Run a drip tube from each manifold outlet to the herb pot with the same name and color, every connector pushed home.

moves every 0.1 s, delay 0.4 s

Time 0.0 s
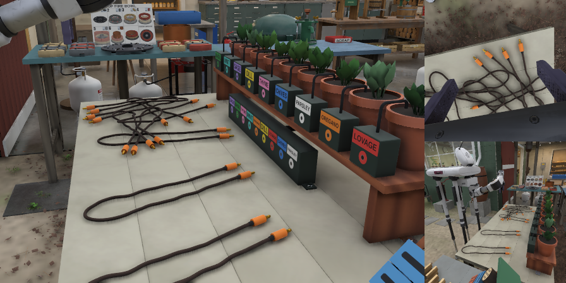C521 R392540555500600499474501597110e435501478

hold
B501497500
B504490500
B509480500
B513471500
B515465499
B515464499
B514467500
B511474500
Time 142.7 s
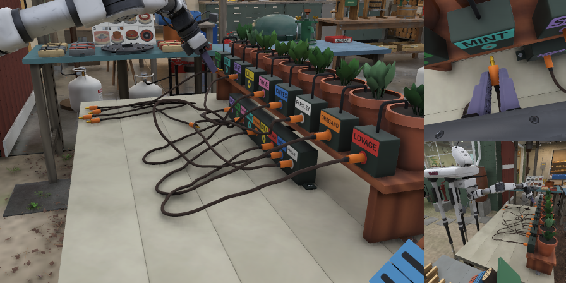C521 R499565572551585514526500403012e449507475

R510500501
R511500501
R512500500
R514500500
R514501500
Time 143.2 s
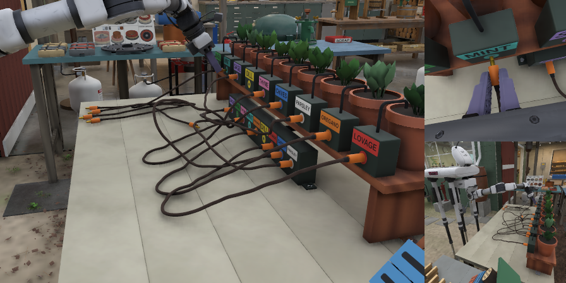C521 R502565573550585514526500403012e449508477

R516501500501501498500
R516501500
hold
hold
hold
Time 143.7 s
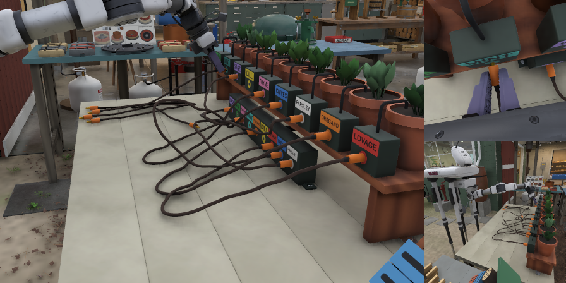C521 R504565573548587513526500404012e449510479

R516501499
R517501499
R517501498
R517501498
hold
hold
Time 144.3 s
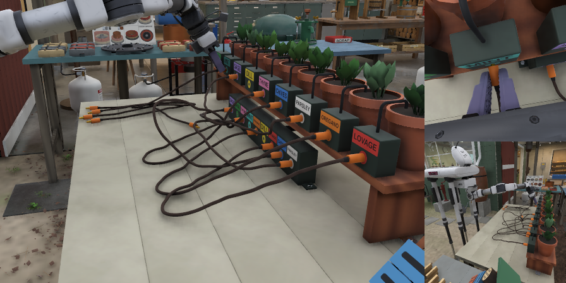C521 R505565574547587513526500404012e449510479

hold
R517501498
R518500498
hold
hold
hold
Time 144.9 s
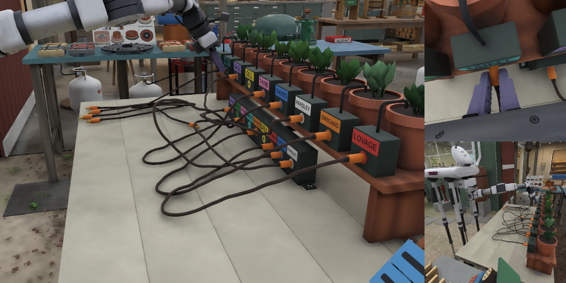C521 R505565574547587514527501404012e449510479

R510501498500501497500
R504501499500500498500
R500501499500500499500
R498501499500500500500
R498501499
hold
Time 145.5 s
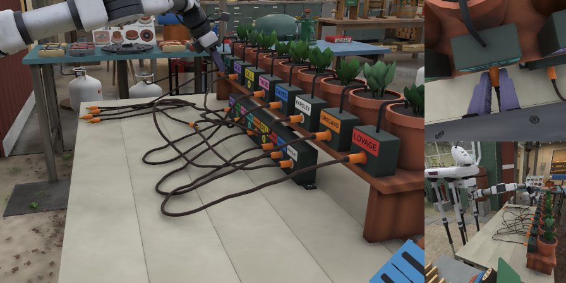C521 R506565574547587513527501404012e449510479

hold
R500500500500500500500
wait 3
R499500500500500500515
hold
hold
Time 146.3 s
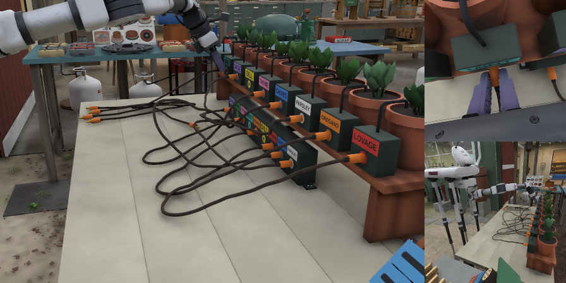C521 R506565574547587514527501404012e449510479

hold
R497496499
R489489497500500501500
R480485494500502501500
R472491488500509500500
R469502481499517499500
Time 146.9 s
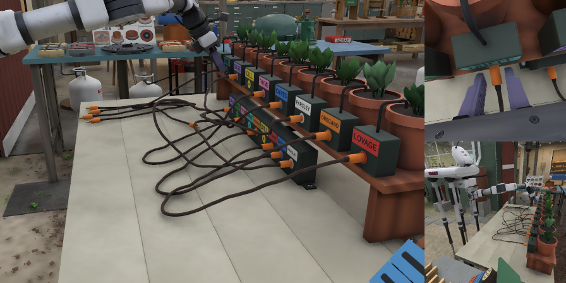C521 R505564574547587514527501404027e449509479

R470513473499525499500
R475520466499531499500
R480524462499535499500
R483527462499536499500
R484529464499536499500
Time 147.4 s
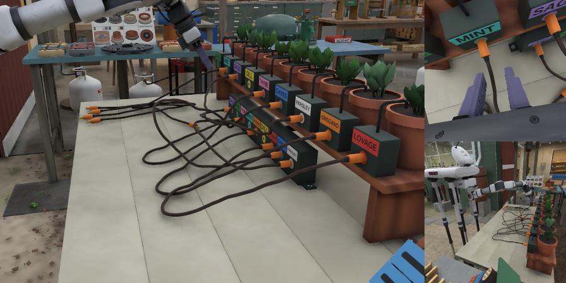C521 R494562568549587506512500401027e449504475

R485531466499535499500
R485531467498533499500
R486529469498529499500
R488522474499522500500
R492514481499515500500
